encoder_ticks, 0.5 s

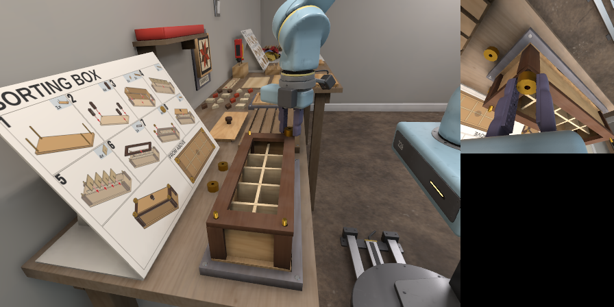R joints 10 29 23 130 -34 28 -31, 435 56 87, 0 0 -100, -85 53 0, 22. Torso joints 529. Base. Camera 443 574 297, 23 -86 -46, -97 -22 -7
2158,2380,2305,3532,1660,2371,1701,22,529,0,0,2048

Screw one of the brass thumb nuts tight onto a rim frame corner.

2003,2372,2122,3507,1893,2361,2229,0,529,0,0,2048
